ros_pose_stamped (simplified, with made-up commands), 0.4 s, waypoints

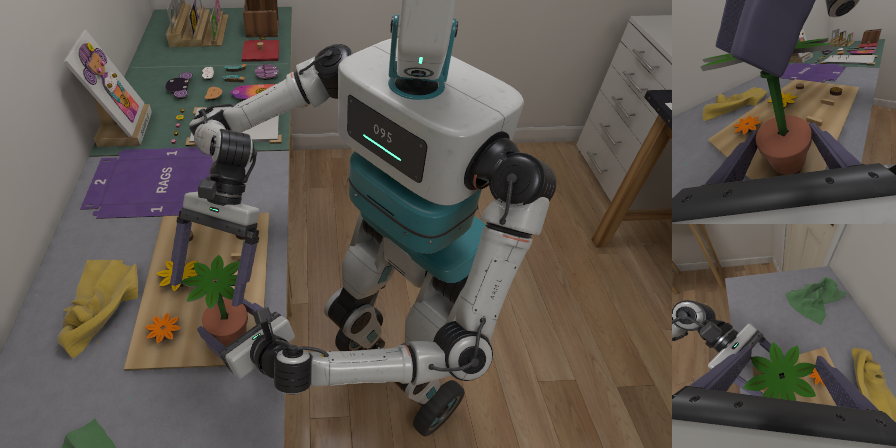R 530 -51 208, 53 29 -80, 47 -88 0, 117. L 508 -67 66, 2 -91 -42, -100 -3 0, 91. Base. Camera 718 528 966, -45 -52 -72, -76 65 0
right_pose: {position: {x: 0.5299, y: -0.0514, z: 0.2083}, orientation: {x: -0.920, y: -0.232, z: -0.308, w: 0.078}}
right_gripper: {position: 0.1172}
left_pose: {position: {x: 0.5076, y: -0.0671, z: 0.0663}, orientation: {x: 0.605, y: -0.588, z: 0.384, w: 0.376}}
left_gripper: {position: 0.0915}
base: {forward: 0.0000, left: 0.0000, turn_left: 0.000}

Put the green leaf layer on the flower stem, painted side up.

right_pose: {position: {x: 0.5300, y: -0.0515, z: 0.1923}, orientation: {x: -0.919, y: -0.232, z: -0.308, w: 0.078}}
right_gripper: {position: 0.1132}
left_pose: {position: {x: 0.5078, y: -0.0669, z: 0.0663}, orientation: {x: 0.605, y: -0.587, z: 0.384, w: 0.376}}
left_gripper: {position: 0.0854}
base: {forward: -0.0001, left: -0.0001, turn_left: 0.000}
